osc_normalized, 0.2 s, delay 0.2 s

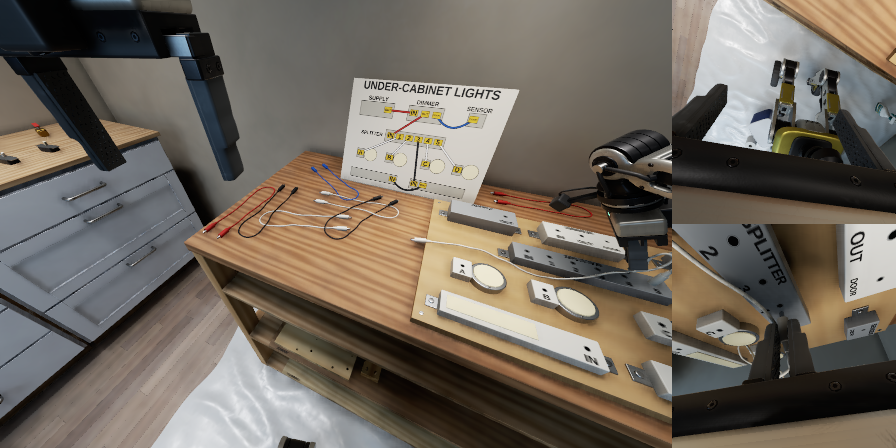R 468 -493 79, -25 -52 -82, 90 -43 0, 10. L 285 188 314, 0 0 -100, 0 -100 0, 110. Base. Head 8 41. Camera 123 12 400, 75 11 -66, 15 -99 0

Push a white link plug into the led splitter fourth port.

[0.000, 0.000, -0.004, -0.008, 0.006, 0.000, 1.00, 0.000, 0.000, 0.000, 0.000, 0.000, 0.000, -1.00, 0.000, 0.000, 0.000, 0.000, 0.000]
